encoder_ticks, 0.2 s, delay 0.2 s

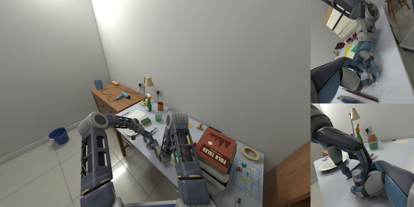R joints 2 71 10 119 161 75 -120, 701 27 17, 36 81 -46, 91 -40 0, 36, tips 12 15 105, 20 63 105, 5 64 105, -8 34 55. L joints 27 68 43 90 -5 37 -98, 702 30 41, 0 0 -100, 11 99 0, 17, tips 14 -24 104, 20 -53 104, 4 -55 104, -9 -36 47. Torso joints 534. Camera 151 -4 795, 83 -4 -56, -5 -100 0
2065,2851,2157,3407,3876,2897,682,36,12,15,105,20,63,105,5,64,105,-8,34,55,2360,2822,2534,3075,1997,2472,937,17,14,-24,104,20,-53,104,4,-55,104,-9,-36,47,534

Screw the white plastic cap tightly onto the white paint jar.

2069,2854,2157,3404,3870,2897,687,20,12,23,105,20,54,105,5,55,105,-8,34,55,2359,2825,2532,3074,1996,2471,936,2,15,-50,94,18,-43,101,4,-42,99,-9,-36,47,534
